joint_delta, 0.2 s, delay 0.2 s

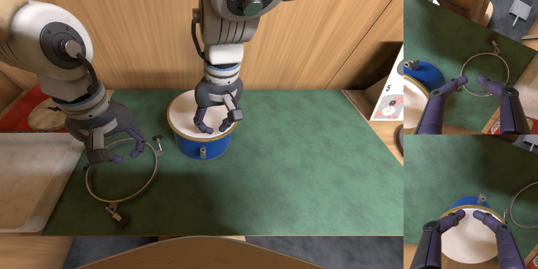R joints 131 -5 -106 92 -70 37 84, 347 -31 177, 0 0 -100, -24 97 0, 14, tips 0 -19 145, 0 12 145. L joints 134 23 -99 132 -70 33 135, 273 164 177, 1 1 -100, -40 91 1, 15, tips 0 19 145, 0 -13 145. Torso joints 424. Base. Head 0 53. Camera 102 1 484, 59 0 -80, 0 -100 0

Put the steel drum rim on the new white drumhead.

R500500500500500500500507t500500501i500507501 L498500502497497502538505t500500501i500495502 B500500500 E501500
